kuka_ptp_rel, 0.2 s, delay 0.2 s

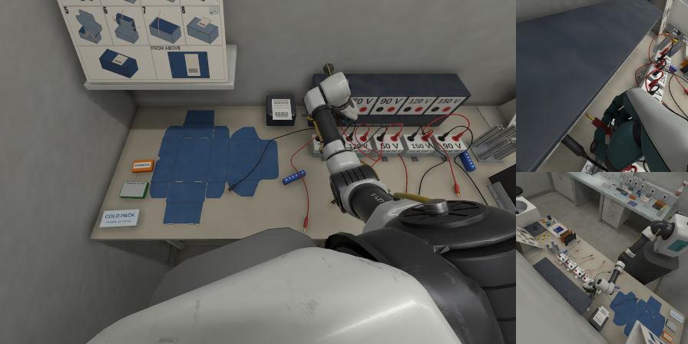R joints 27 22 66 -12 -85 94, 504 -510 89, 20 7 -98, -15 -98 -10, 0, tips 21 38 106, 19 58 106, 6 45 63, -10 43 55, -22 42 51. Torso joints 429. Base. Head -20 60. Camera 55 -28 714, 46 -17 -87, -34 -94 0

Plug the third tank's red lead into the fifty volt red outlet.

PTP_REL {A1 0.31, A2 -0.05, A3 -0.51, A4 -0.09, A5 0.23, A6 -0.03}
